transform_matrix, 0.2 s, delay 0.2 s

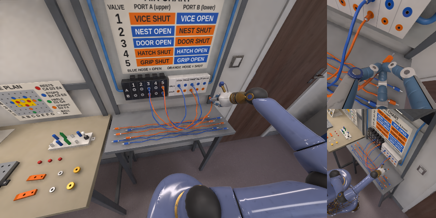R 523 -273 198, 76 17 -62, 5 -98 -20, 1, tips 0 -7 147, 7 5 147, -7 7 148. Base. Head -10 41. Camera 23 136 617, 74 -13 -66, -18 -98 0
matrix: 0.643 0.047 0.764 0.523 -0.125 -0.978 0.166 -0.273 0.755 -0.202 -0.623 0.198; gripper: 0.001; thumb: 0.000 -0.007 0.147; index: 0.007 0.005 0.147; middle: -0.007 0.007 0.148
base: 0.000 0.000 0.000
head: -0.176 0.717

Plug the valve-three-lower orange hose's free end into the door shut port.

matrix: 0.583 0.267 0.767 0.491 -0.178 -0.880 0.441 -0.226 0.793 -0.393 -0.466 0.254; gripper: 0.000; thumb: 0.000 0.004 0.141; index: 0.007 0.004 0.147; middle: 0.008 -0.005 0.138
